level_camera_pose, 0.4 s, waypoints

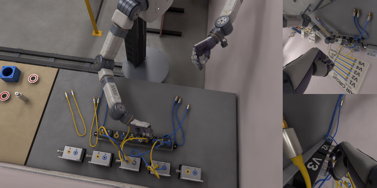R 20 1119 195, 27 37 -89, 95 2 30, 1, tips 14 36 106, 18 58 108, 7 45 63, -10 43 56, -22 42 51. L 268 853 492, -15 -3 -99, 86 -50 -11, 0, tips 14 -46 122, 22 -51 126, 4 -49 125, -13 -51 122, -28 -53 109. Base. Camera 1184, -1 92 38, 100 1 0
R505780299527537411595502530001t500500500i500500500m500500500r500500500l500500500 L567713373485497401586450489000t500500500i500500500m500500500r500500500l500500500 B500500500

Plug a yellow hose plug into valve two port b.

R505780299527537411596502530011t500492501i499508499m500499505r500498503l501499500 L567713373485496401586450489001t504478489i497516493m501505497r500499500
